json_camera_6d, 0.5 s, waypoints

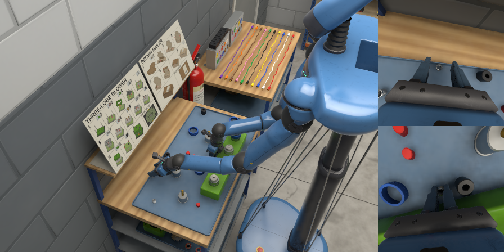R 130 167 1985, -10 64 76, 54 -61 59, 17. L -184 230 1870, -62 27 74, 45 -64 62, 51. Base. Camera 1557, -2 -70 -71
{"right": {"position": [0.130, 0.167, 1.985], "rotation": [-0.838, -0.468, 0.282, 0.536, -0.606, 0.587], "gripper": 0.017}, "left": {"position": [-0.184, 0.230, 1.870], "rotation": [-0.642, -0.716, -0.273, 0.454, -0.643, 0.617], "gripper": 0.051}, "base": [0.000, 0.000, 0.000]}

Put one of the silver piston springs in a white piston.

{"right": {"position": [0.150, 0.098, 1.912], "rotation": [-0.855, -0.450, 0.259, 0.508, -0.620, 0.599], "gripper": 0.011}, "left": {"position": [-0.184, 0.230, 1.870], "rotation": [-0.642, -0.716, -0.273, 0.454, -0.643, 0.617], "gripper": 0.051}, "base": [0.000, 0.000, 0.000]}
